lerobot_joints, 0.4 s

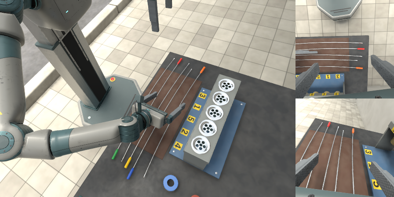R joints 45 56 -67 96 122 -39 101, 602 -186 67, 22 84 -50, 98 -18 12, 128. L joints 102 17 -84 105 103 -96 89, 523 -2 333, 0 0 -100, 0 100 0, 128. Torso joints 748. Camera 759 -569 755, -30 45 -84, 91 38 -12
{"right_j1.pos": 45.2, "right_j2.pos": 56.0, "right_j3.pos": -67.0, "right_j4.pos": 96.2, "right_j5.pos": 121.6, "right_j6.pos": -38.6, "right_j7.pos": 100.8, "right_grip.pos": 100, "left_j1.pos": 101.6, "left_j2.pos": 16.8, "left_j3.pos": -84.1, "left_j4.pos": 104.6, "left_j5.pos": 103.0, "left_j6.pos": -96.1, "left_j7.pos": 89.0, "left_grip.pos": 100, "t1.pos": 748.1}

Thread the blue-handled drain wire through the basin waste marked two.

{"right_j1.pos": 52.5, "right_j2.pos": 48.6, "right_j3.pos": -75.8, "right_j4.pos": 95.4, "right_j5.pos": 121.4, "right_j6.pos": -34.5, "right_j7.pos": 109.4, "right_grip.pos": 100, "left_j1.pos": 101.6, "left_j2.pos": 16.8, "left_j3.pos": -84.0, "left_j4.pos": 104.6, "left_j5.pos": 103.1, "left_j6.pos": -96.1, "left_j7.pos": 89.1, "left_grip.pos": 100, "t1.pos": 748.1}
